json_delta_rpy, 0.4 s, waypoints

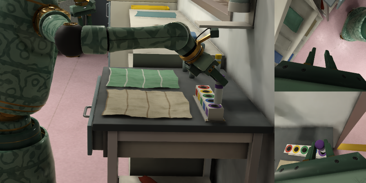R 504 -690 910, 73 -15 -67, -20 -98 0, 26. L 422 198 921, 17 0 -99, -99 0 -17, 30. Base. Camera -284 -1596 1258, 46 83 -32, 88 -48 3

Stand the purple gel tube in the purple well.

{"right": {"position": {"x": -4.1, "y": 6.6, "z": -5.3}, "grip": 0.22}, "left": {"position": {"x": -0.1, "y": 0.1, "z": 0.0}}}
